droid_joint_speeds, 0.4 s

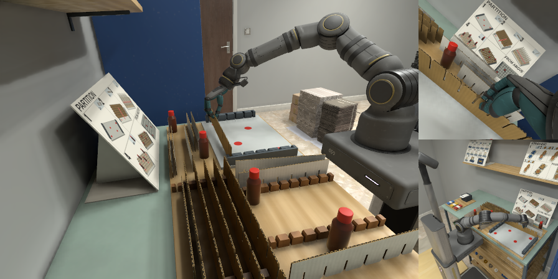R joints 81 53 53 81 -7 37 -45, 500 -310 93, 6 14 -99, 100 2 6, 0, tips 13 33 104, 18 43 104, 5 44 104. Torso joints 583. Base. Camera 662 514 402, -15 -89 -44, -98 19 -5

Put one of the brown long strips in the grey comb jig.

[-0.02, 0.08, -0.03, -0.03, -0.02, -0.03, -0.04, 1.00, 0.000, 0.000, 0.000, 0.000, 0.000, 0.000, 0.000, 0.000, 0.000, 0.000, 0.000, 0.000, 0.000]
